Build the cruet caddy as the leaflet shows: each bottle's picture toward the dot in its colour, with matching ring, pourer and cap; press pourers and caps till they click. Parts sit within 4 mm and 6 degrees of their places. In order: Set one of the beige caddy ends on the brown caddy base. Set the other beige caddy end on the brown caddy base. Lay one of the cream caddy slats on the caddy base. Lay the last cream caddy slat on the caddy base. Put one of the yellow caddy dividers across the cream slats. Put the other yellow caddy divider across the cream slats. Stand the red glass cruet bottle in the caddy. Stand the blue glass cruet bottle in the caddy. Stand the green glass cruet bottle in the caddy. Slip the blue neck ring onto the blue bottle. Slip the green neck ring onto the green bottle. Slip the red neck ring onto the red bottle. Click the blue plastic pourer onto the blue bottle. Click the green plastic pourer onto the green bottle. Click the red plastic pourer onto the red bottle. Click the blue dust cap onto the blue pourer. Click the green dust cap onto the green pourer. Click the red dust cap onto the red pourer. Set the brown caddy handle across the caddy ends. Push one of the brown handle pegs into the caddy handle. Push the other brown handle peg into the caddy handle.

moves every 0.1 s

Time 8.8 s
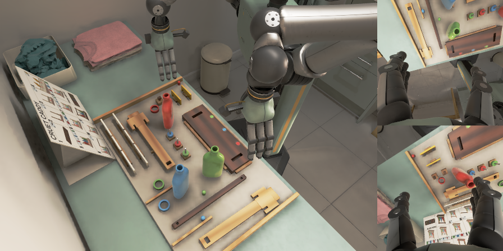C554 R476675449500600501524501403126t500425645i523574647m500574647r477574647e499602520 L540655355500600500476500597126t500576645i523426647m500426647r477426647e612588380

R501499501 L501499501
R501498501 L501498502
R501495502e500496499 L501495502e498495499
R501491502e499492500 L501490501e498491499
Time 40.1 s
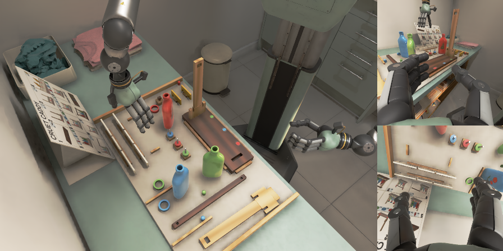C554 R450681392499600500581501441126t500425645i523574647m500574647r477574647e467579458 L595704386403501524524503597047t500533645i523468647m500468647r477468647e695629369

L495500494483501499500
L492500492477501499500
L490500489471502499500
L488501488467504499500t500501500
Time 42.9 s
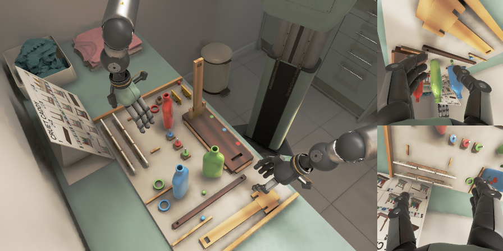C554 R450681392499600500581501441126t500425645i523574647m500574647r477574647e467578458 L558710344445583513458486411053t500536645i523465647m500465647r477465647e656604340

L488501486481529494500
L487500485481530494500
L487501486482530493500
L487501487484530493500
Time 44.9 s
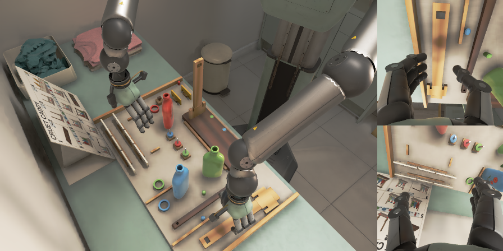C554 R450681392499600500581501441126t500425645i523574647m500574647r477574647e467578458 L535720317500600498446502584053t500536645i523465647m500465647r477465647e587607358

hold
hold
L502499501
L502500501
R502504501e502507496 L502504501e496510505
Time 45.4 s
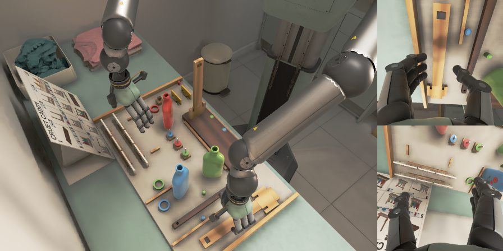C554 R450681392499600500581501441126t500425645i523574647m500574647r477574647e467578458 L535720317500600498446502584053t500536645i523465647m500465647r477465647e587607358

R502512501e502515496 L502512501e496517504
R501519501e502522496 L502519501e496524504
R501521500e502524495 L502521501e497526504
R501519500e502522496 L502518501e497523503
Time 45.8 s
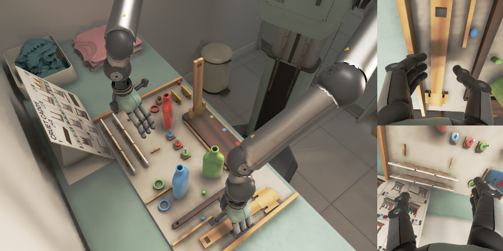C554 R450689392499600500581501441126t500425645i523574647m500574647r477574647e467586458 L535728317500600498446502584053t500536645i523465647m500465647r477465647e587615358

R502512500e502516496 L503512501e497517503
R502503501 Le498509502
hold
hold
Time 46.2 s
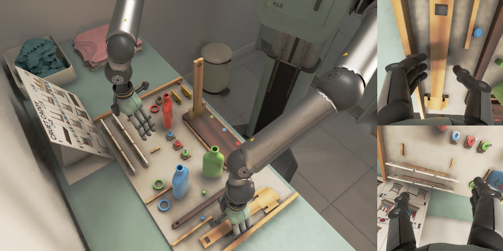C554 R450692392499600500581501441126t500425645i523574647m500574647r477574647e467590458 L535731317500600498446502584053t500536645i523465647m500465647r477465647e588618358

hold
hold
L500501501501499500500
L499502502502499501500
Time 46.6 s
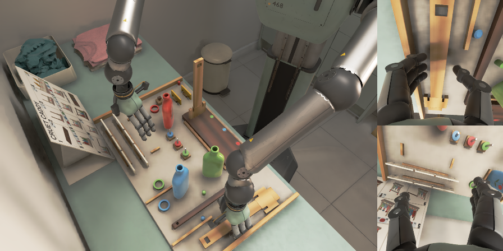C554 R450693392499600500581501441126t500425645i523574647m500574647r477574647e467590458 L534731317500600499445501584053t500536645i523465647m500465647r477465647e587619359

L499505502502499501500
L499507502502499501500t500498500i500502500m500502500r500502500
L500507502t500495500i500506500m500505500r500505500
L501504501500500501500t500491500i500509500m500509500r500509500
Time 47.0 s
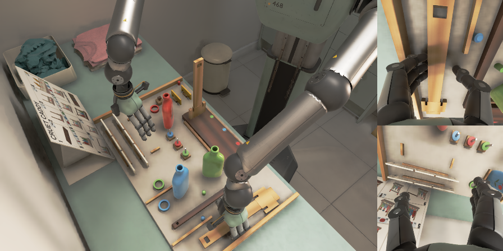C554 R450692392499600500581501441126t500425645i523574647m500574647r477574647e467590458 L533734317499600501445498583049t500534645i523468647m500468647r477467647e584624362

L502502502t500489500i500511500m500511500r500511500
L502501503i500508500r500501500
Lt500496498i500502499m500500499r500500499
Lt500491496i500506498m500502498r500503498
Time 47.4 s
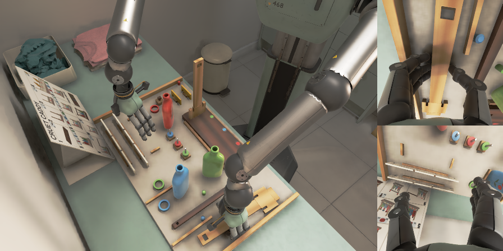C554 R450692392499600500581501441126t500425645i523574647m500574647r477574647e467590458 L533734317499600501444499583034t500526645i523471647m500475647r477472647e584624362

Lt500483493i500511497m500507497r500509497
Lt500483493i500513496m500510497r500510497
Lt500482493i500512497m500514496r500514497
Lt500482494i500511498
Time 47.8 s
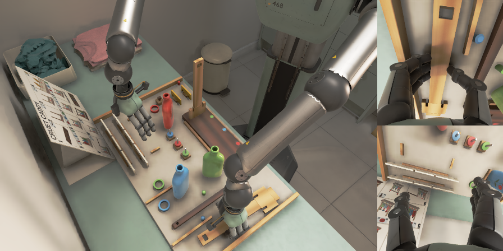C554 R450693392499600500581501441126t500425645i523574647m500574647r477574647e467590458 L533735317499600501445499583031t500523643i523475645m500475645r477474646e584625362

Lm500514497
L503499503
L503495503m500513497
L503490502
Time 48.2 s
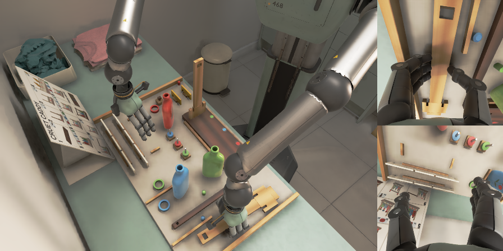C554 R450693392499600500581501441126t500425645i523574647m500574647r477574647e467590458 L533734317499600501445498583030t500524644i523476646m500476646r477475646e585624362

L504482500
L504478501
L504479501
L503485501
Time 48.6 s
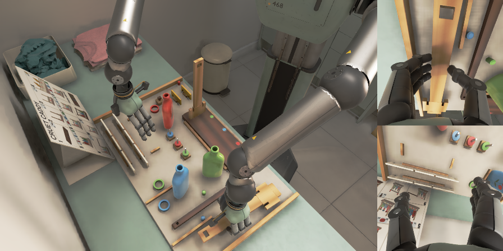C554 R450692392499600500581501441126t500425645i523574647m500574647r477574647e467590458 L533726317498600501445498583030t500524644i523476646m500476646r477475646e588616357

L503492501
L502496501
hold
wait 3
L503499502
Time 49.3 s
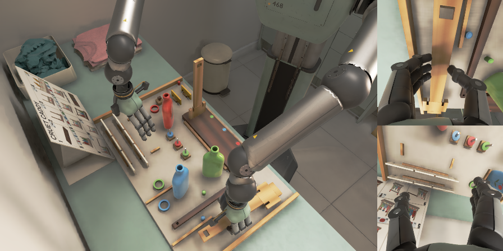C554 R450693392499600500581501441126t500425645i523574647m500574647r477574647e467590458 L533725317498600501445498583030t500524644i523476646m500476646r477475646e589614356

L505499502
hold
hold
hold
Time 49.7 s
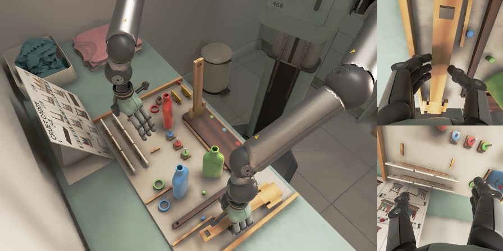C554 R450693392499600500581501441126t500425645i523574647m500574647r477574647e467590458 L534725317498600501445498583030t500524644i523476646m500476646r477475646e590614355

L502492501502496500500i500508498m500512497
L503484501503492501500
L503472500504486502500
L504463500506480502500
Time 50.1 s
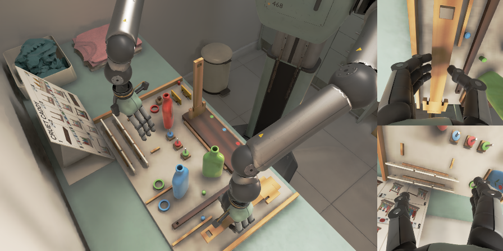C554 R450693392499600500581501441126t500425645i523574647m500574647r477574647e467590458 L534721317497600504438495578030t500524644i523476646m500476646r477475646e592610353

L505456501508475502500
L506454502510471502500
L507461504511470502500
L509472507512470501500
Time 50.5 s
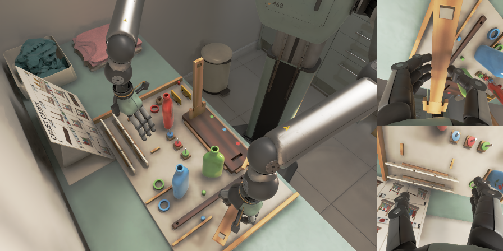C554 R450692392499600500581501441126t500425645i523574647m500574647r477574647e467590458 L535700318488598515410483541030t500524644i523476646m500476646r477475646e602602347

L511482509513470500500
L511488511513471499500
L512492512514471498500
L512493512515471497500
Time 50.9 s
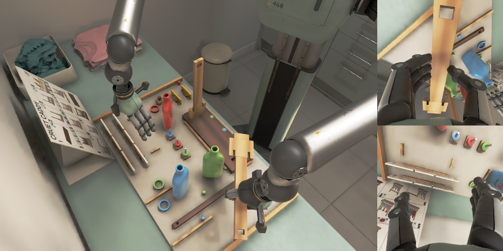C554 R450692392499600500581501441126t500425645i523574647m500574647r477574647e467590458 L539694322480594527402481494030t500524644i523476646m500476646r477475646e613603342

L512493512515472496500
L511493512515472496500e518507495
L511493512516473495500e516504497
L512493511517473494500e515505497
